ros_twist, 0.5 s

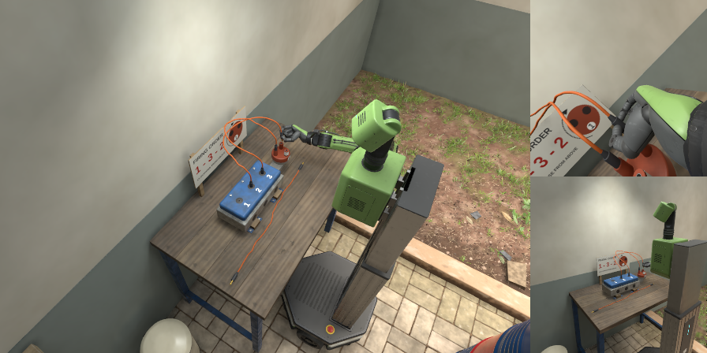R 523 -296 197, 70 67 -23, 70 -72 2, 3, tips 19 33 106, 19 58 108, 6 45 62, -10 43 56. Base. Camera 11 792 1389, 30 -55 -78, -87 -49 1

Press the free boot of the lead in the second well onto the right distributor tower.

twist: {linear: {x: 0.010, y: 0.004, z: -0.023}, angular: {x: 0.00, y: 0.00, z: -0.05}}
gripper: {position: 0.000}
thumb: {thumb_x: 0.000, thumb_y: 0.000, thumb_z: 0.000}
index: {index_x: 0.000, index_y: 0.000, index_z: 0.000}
middle: {middle_x: 0.000, middle_y: 0.000, middle_z: 0.000}
ring: {ring_x: 0.000, ring_y: 0.000, ring_z: 0.000}
cmd_vel: {linear: {x: 0.000, y: 0.000}, angular: {z: 0.000}}
